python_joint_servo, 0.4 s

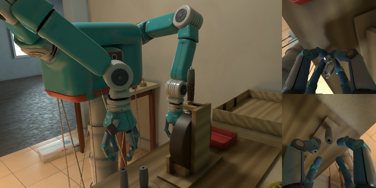R joints 105 60 -125 109 -76 48 67, 426 -278 184, -1 0 -100, -98 19 1, 45, tips 0 -29 123, 29 0 123, 0 29 123, -29 0 123. L joints 106 14 -137 102 -81 24 114, 365 97 58, 0 0 -100, 94 34 0, 15, tips 0 14 122, 14 0 121, 0 -14 122, -15 0 122. Torso joints 540. Base. Camera 836 -669 500, -63 73 -26, 77 64 -4
right.servo_j([1.838, 1.045, -2.186, 1.906, -1.328, 0.844, 1.176])
right.gripper.move(0.045)
right.move_thumb(0.000, -0.029, 0.123)
right.move_index(0.029, 0.000, 0.123)
right.move_middle(0.000, 0.029, 0.123)
right.move_ring(-0.029, 0.000, 0.123)
left.servo_j([1.854, 0.246, -2.389, 1.773, -1.407, 0.422, 1.989])
left.gripper.move(0.015)
left.move_thumb(0.000, 0.014, 0.122)
left.move_index(0.014, 0.000, 0.121)
left.move_middle(0.000, -0.014, 0.122)
left.move_ring(-0.015, 0.000, 0.122)
torso.move(0.540)
base.move(0.000, 0.000, 0.000)

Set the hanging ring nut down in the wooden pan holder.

right.servo_j([1.836, 1.043, -2.186, 1.905, -1.330, 0.842, 1.176])
right.gripper.move(0.046)
right.move_index(0.030, 0.000, 0.123)
right.move_middle(0.000, 0.030, 0.123)
right.move_ring(-0.030, 0.000, 0.123)
left.servo_j([1.696, 0.274, -2.319, 1.691, -1.574, 0.512, 2.009])
left.gripper.move(0.000)
left.move_thumb(0.000, 0.004, 0.116)
left.move_index(0.001, 0.002, 0.114)
left.move_middle(0.000, 0.002, 0.113)
left.move_ring(0.000, 0.002, 0.114)
torso.move(0.541)
